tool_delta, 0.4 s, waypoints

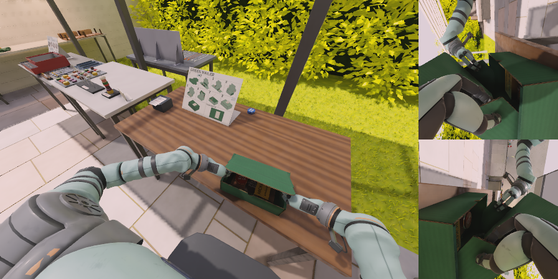R 264 502 210, 8 67 74, -95 -18 27, 1, tips 11 31 104, 17 44 103, 3 45 103. L 60 503 313, 54 67 51, -78 18 60, 0, tips 13 -32 103, 18 -44 103, 3 -45 104. Base. Head 26 42. Camera 621, -2 72 69, 100 3 0

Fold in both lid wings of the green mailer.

R476504491500517505509t500495500i499506501m500506501 L475499491500517496509t500505500i500494500m500494500 B500500500
